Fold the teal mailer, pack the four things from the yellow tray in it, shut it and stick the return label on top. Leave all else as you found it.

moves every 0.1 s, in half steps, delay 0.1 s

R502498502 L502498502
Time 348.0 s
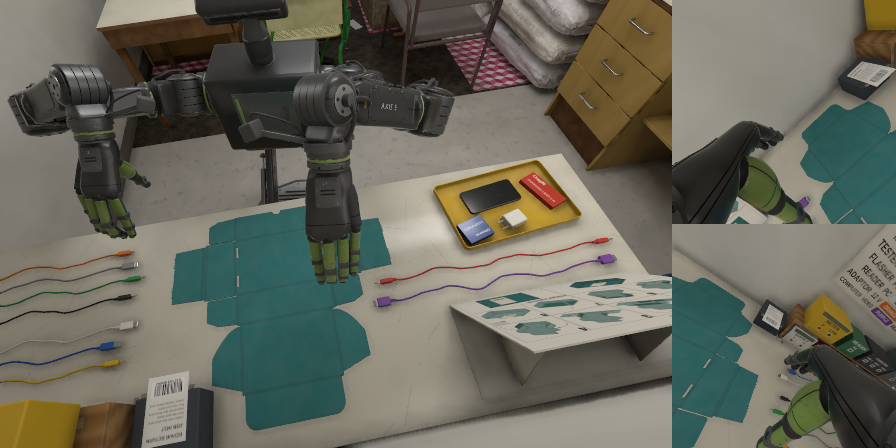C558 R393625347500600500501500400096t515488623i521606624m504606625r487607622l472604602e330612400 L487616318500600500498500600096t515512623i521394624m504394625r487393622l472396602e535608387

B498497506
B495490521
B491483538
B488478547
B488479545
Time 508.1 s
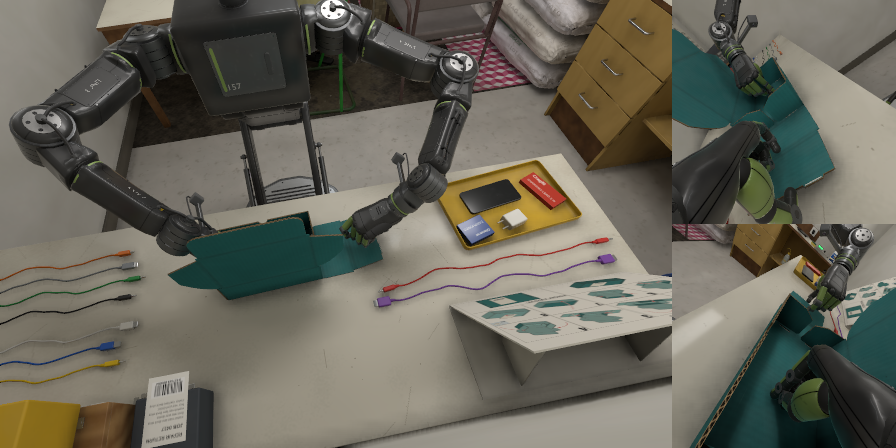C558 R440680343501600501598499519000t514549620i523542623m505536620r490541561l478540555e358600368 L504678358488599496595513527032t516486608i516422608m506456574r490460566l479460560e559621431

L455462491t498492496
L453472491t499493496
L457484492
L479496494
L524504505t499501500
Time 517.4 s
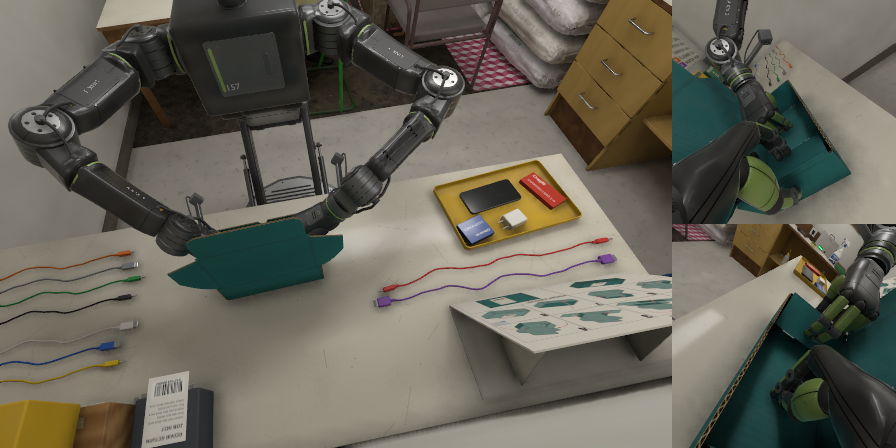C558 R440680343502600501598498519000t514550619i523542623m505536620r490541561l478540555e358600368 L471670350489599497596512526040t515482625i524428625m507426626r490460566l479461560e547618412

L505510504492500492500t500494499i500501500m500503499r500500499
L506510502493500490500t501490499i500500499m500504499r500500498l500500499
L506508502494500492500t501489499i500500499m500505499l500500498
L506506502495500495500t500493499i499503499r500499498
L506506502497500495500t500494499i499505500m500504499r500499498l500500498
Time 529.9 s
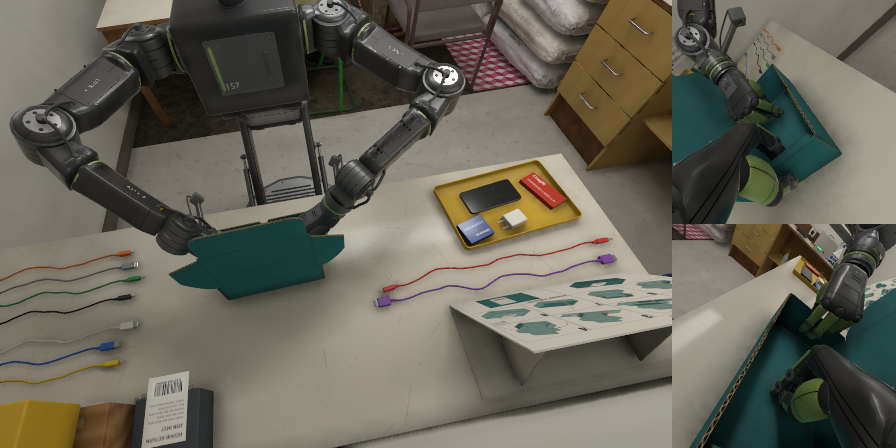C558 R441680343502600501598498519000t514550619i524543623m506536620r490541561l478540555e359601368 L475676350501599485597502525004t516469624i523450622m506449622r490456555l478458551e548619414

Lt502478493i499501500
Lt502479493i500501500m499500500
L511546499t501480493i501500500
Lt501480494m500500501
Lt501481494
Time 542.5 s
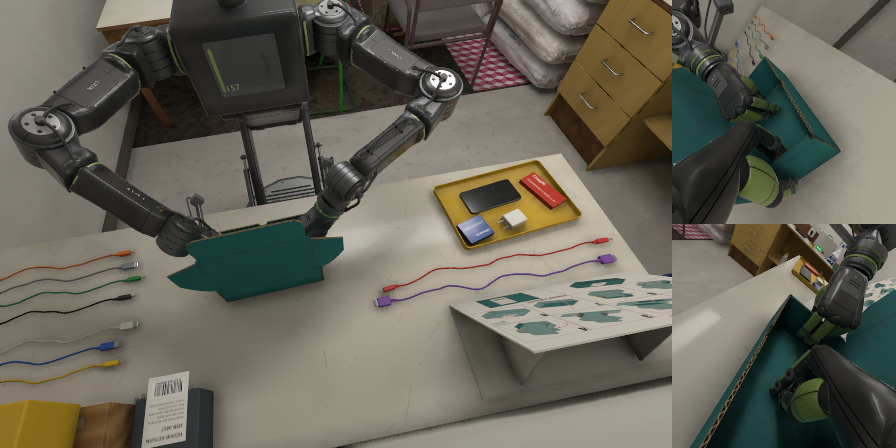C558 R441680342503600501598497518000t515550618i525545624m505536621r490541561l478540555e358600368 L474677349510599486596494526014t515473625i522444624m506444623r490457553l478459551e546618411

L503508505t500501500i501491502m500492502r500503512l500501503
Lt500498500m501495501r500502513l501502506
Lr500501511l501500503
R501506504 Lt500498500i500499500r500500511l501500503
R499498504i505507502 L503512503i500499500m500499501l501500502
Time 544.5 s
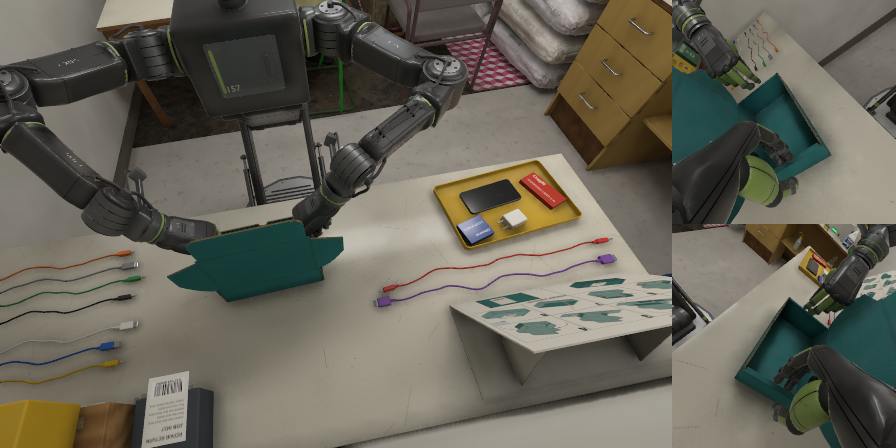C558 R417657338486599498597514519022t514528624i525565626m505564626r490540566l478539559e346584377 L478661353511599506596488526020t515471625i523436625m506435626r490460567l479461559e546610410

Rt501501501i499500500m502500500
Rm501500499 L499498504
hold
hold
hold
R501514502 L499506498
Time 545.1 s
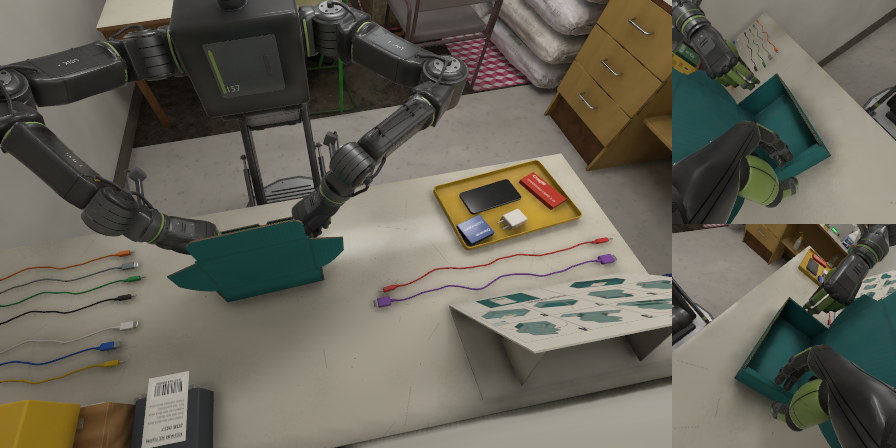C558 R417657338486599498597514519021t514529625i524565626m506564625r490540566l478539559e346584377 L478661354511599506596488526020t515471625i523436625m506435626r490460567l479461559e546610410

R501530502 L498514493
R499532502 L499516496
R499524502 L500518500
R496528501499500502500i500502500 L500524500
R494530500m500504502 L502530501m500496502
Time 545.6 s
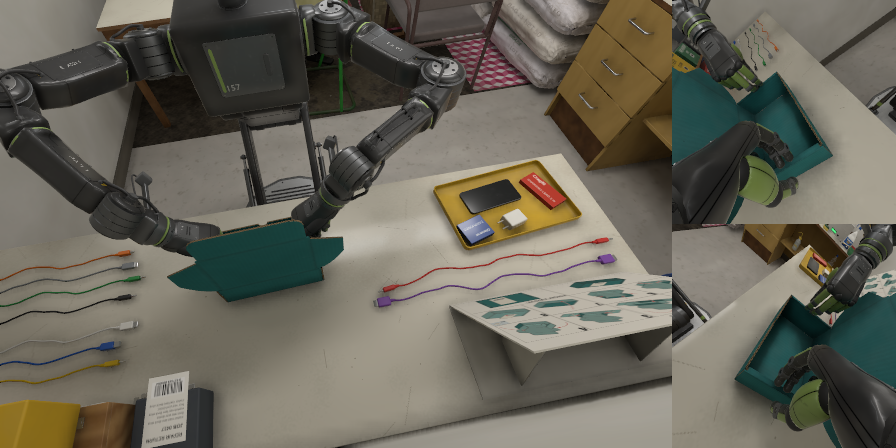C558 R418661338488599498597512519017t514529625i523561624m506561623r490540566l478539559e346586375 L477663353510599504596489526018t515471625i523436625m506440622r490460567l479461559e545611409

Ri500505502m501505503 L504528501i501499500m500494504
Rm501507503 Lm500491506
Ri501506503m501508504 Lm500490507
R492528498i501507502m501508504 L508524500m501488508
Ri501508502m501509504 Lm501487508
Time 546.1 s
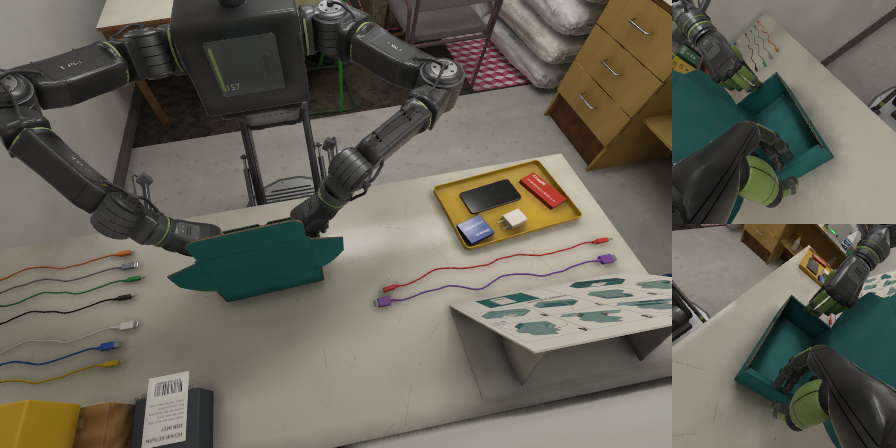C558 R418661338488599497597512519017t514529625i524561624m506561623r490540566l478539559e346587375 L477664353510599503596489526017t516471625i524435625m506441621r490460567l479461559e545612409

Rm501510504 L508526500m501485509
R492530498i500509503m501511505 L508530500m501484509
R492532498 L508534500m501483509
R492534498i500510503m501512506 L510536501505500495500m501481509
R492534498i500502500 L510538501m501479510
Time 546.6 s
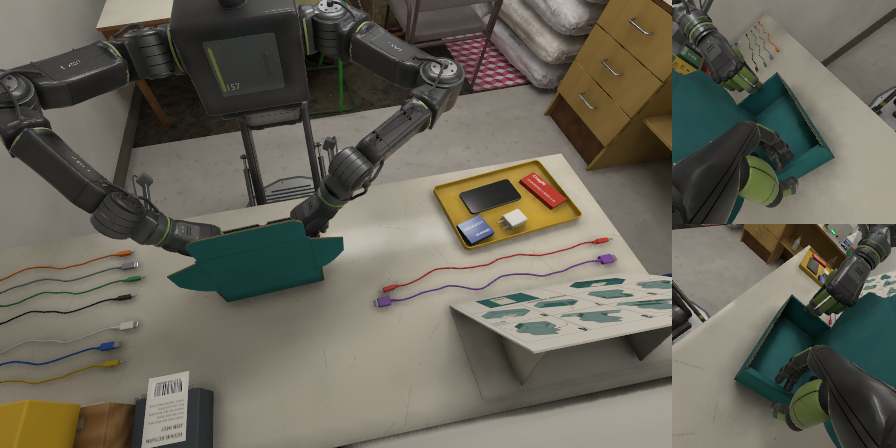C558 R418662338489599497597512519021t514529625i524570627m506561622r490540566l478539559e346587375 L477664352510599502596490526017t516471625i524435625m506441622r490460567l479461559e545612409

R490534497i500496499m501514508 Lm501478510
R488536497i500494498m500516508
Rm500517509 L510540501m501477509
Rm500519509 Lm501476509
Rm501520510
Rm501521510 Lm501475509
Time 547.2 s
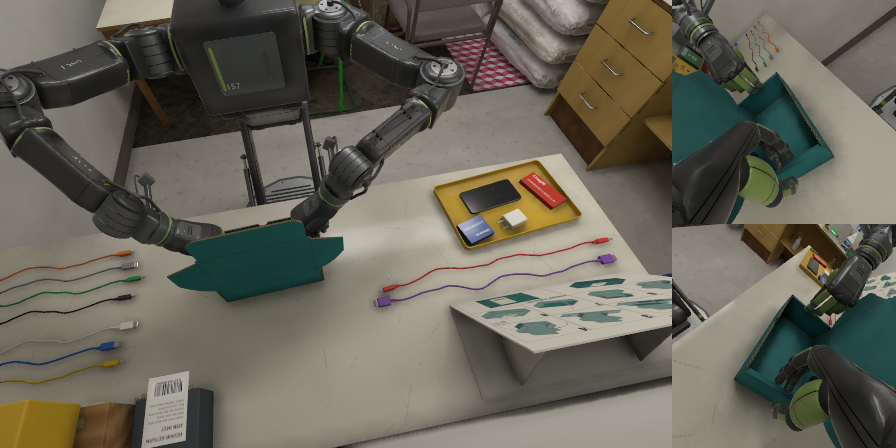C558 R419662338489599496597512519018t514529625i524565625m506560621r490540566l478539559e346587375 L477664353510599502596490526018t516471625i524435625m506441622r490460567l479461559e545612409

R487530496t501495500i500504500m501526509 L510536501t499504500i499496500m500470508
R477500493t501485499i500514500m500539506 L518508501t499511500i499490500m500461506
R467466491t500486500m500542505 L527476501m500459506
R457450496503504503500m500537501 L526468503504496499500t500507500i500494500m500463503
R445440503500510500500m500499498 L526472510502490501500m500500499
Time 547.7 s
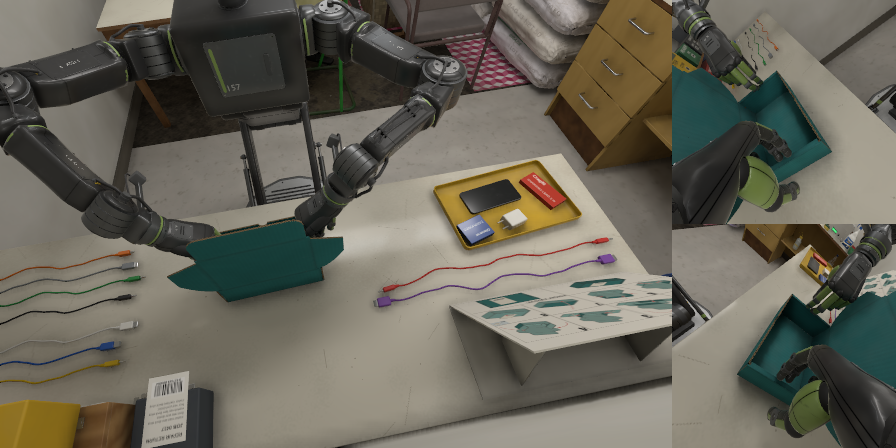C558 R414658337487599498597513519056t515516624i524577625m506597628r490540566l478539559e342584378 L481660352511599505596488526050t514480625i523426625m506405629r490460567l479461559e548610412

R427444515501518498500t500499500m500482498e434494544 L527478516499482502500m500520498
R415450522501524496500m500479499e420506556 L528482518499476504500m500523498
R409462522502528494500m500488499e417520564 L527488516498472506500m500514498
R409472522502532494500e420532571 L523492515498468506500m500506499
R409478522500534494500m500498500 L521494514496466505500i500501500
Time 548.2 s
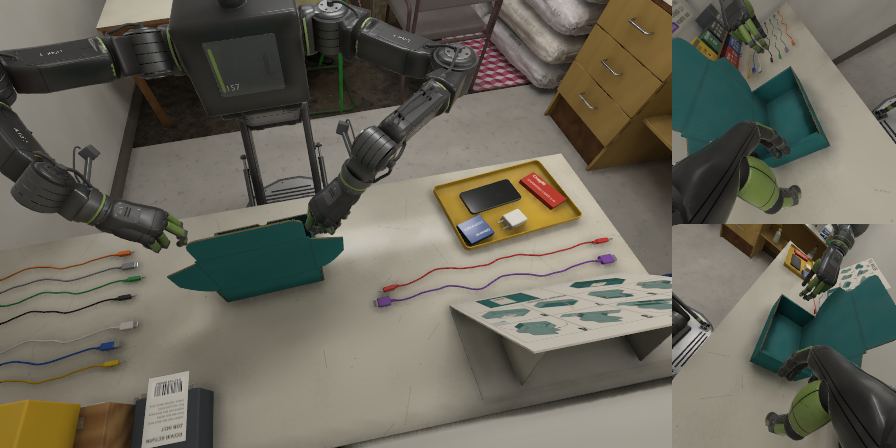C558 R392645341491600501600509498050t515514625i524579625m506581626r490540566l478539559e320587396 L488656356506600506589492546043t515482625i524424626m506423626r490460567l479461559e555608421

R410482524500532494500m500499500 L520496516496466505500
R413486527500532494500 L520498518496466505500
R413488527499534496500 L518498518496466505500
R413492527497534495500 L516498517496466505500e517492534
R418496527497532495500 L515498515495468503500
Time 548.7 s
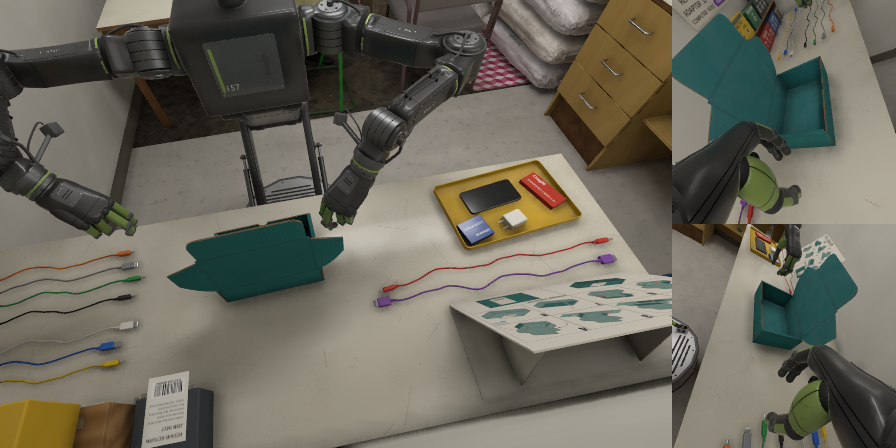C558 R367641348498600501594503466050t515515625i524579625m506579626r490540566l478539559e305601419 L493655360500600504569497572041t515482625i524425626m506424625r490460567l479461559e561608432

R447498518499520498500 L510498509496480501500
R481498507
L502500501
hold
hold
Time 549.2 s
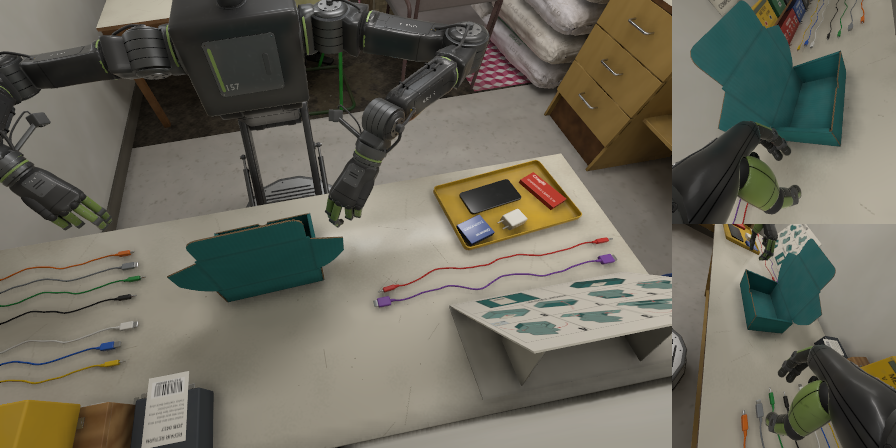C558 R358641351500600500589500455050t515515625i524579625m506579626r490540566l478539559e303607425 L495655361499600502560500580041t515482625i524425626m506424625r490460567l479461559e562607435

hold
L542502514500488500500t500510500i500489500m500490500
L584506526500476500500t500520500i500480500m500480500
L601506533500472500500m500482500
L601506533500472500500
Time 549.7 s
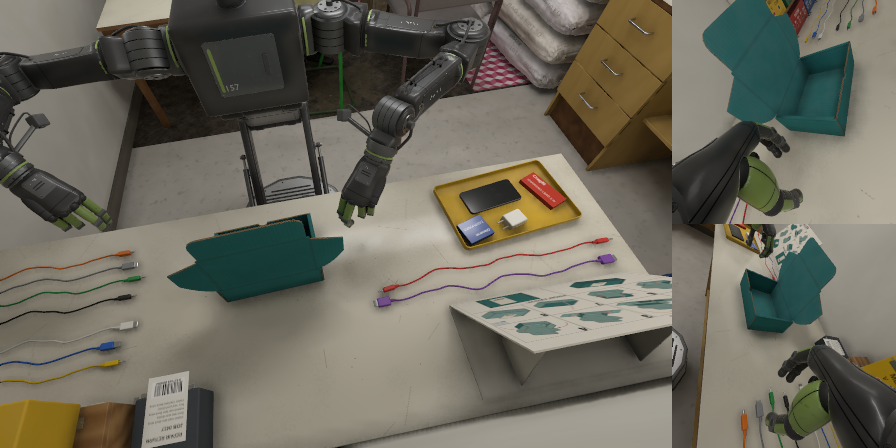C558 R358641351500600500589501455050t515515625i524579625m506579626r490540566l478539559e303607425 L506656364499600501550500586068t515495625i524411626m506411626r490460567l479461559e565608447

L599506532502472501500
L598506530502472501500
L596506529501472498500
L596506529501472498500
L598506530501472498500
